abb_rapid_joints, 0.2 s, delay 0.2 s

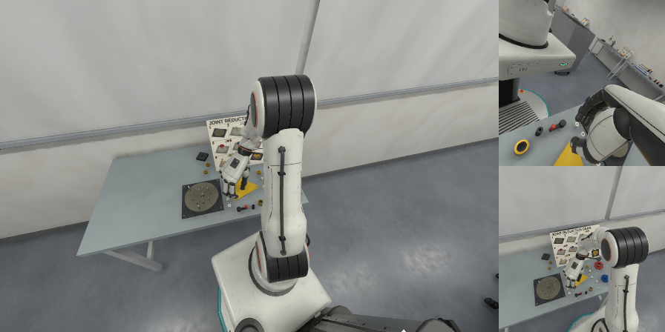R joints 19 22 118 -127 -87 60, 409 -31 103, -9 1 -100, -35 93 5, 34, tips 22 39 176, 34 94 177, 9 94 177, -14 57 93, -30 55 83. Torso joints 542. Camera 9 120 804, 56 -30 -77, -47 -88 0
MoveAbsJ [19.1,22.1,117.9,-126.7,-86.5,60.4], vmax, fine, tool0;
g_MoveTo 34.1;
Set_thumb [21.5,38.8,175.8];
Set_index [33.5,94.3,177.5];
Set_middle [9.2,94.1,177.0];
Set_ring [-13.8,57.2,92.6];
Set_little [-30.3,55.5,83.4];
Set_torso [542.1];

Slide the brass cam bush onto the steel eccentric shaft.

MoveAbsJ [21.4,23.5,117.8,-135.5,-89.9,49.1], vmax, fine, tool0;
g_MoveTo 36.8;
Set_thumb [21.4,37.4,176.8];
Set_index [33.5,95.1,178.0];
Set_middle [9.2,96.3,178.0];
Set_ring [-13.9,56.6,93.5];
Set_little [-30.1,55.5,85.2];
